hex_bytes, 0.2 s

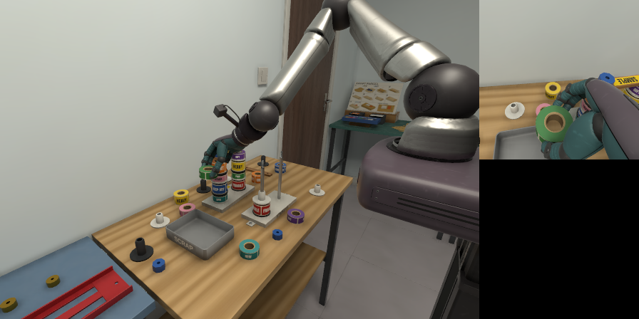R -91 286 676, -46 87 -19, -39 0 92, 49, tips 16 14 124, 24 78 125, 6 77 125, -10 42 56, -22 42 51. Base. Camera 1283, 0 35 94, 100 0 0

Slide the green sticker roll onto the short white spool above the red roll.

6947BF612800800800A41800800800800800800800800800800800800800800800800800800
